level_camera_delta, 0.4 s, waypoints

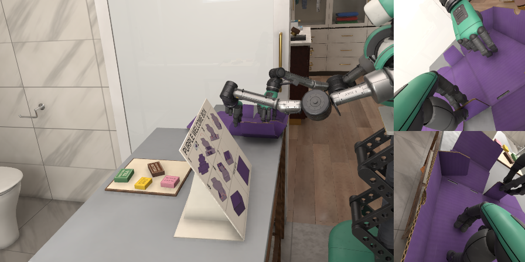R 294 625 1597, 6 99 9, -63 10 -77, 40, tips 15 19 124, 24 74 125, 6 75 125, -10 40 66, -21 39 60. L 126 581 1494, -6 99 16, -31 13 -94, 0, tips 16 -38 124, 26 -49 125, 6 -50 124, -9 -40 59, -21 -40 53. Base. Camera 645, -3 38 93, 100 8 0

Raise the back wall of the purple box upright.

R502521502504500496510t501501499i502520501m500500500r500500500l500500500 L517496497502500507500t502472487i493513493m499512493r500499499l500499498 B500500500
